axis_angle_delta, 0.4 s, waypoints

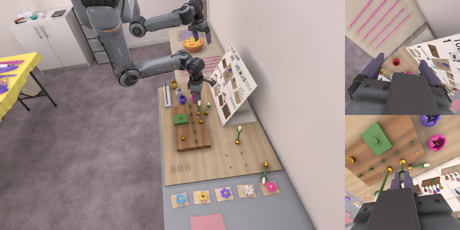R 321 -98 159, 0 0 -100, 36 93 0, 13. L 423 281 297, 17 1 -99, 61 -78 10, 94. Base. Camera 214 -925 928, -4 69 -72, 99 -8 -13

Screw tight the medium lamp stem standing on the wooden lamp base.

right position: 0.0 0.0 0.0; rotation: -0.07 -0.02 -1.00 0.5; gripper: 3.0
left position: 0.0 0.0 0.0
base: 0.0 0.0 0.0
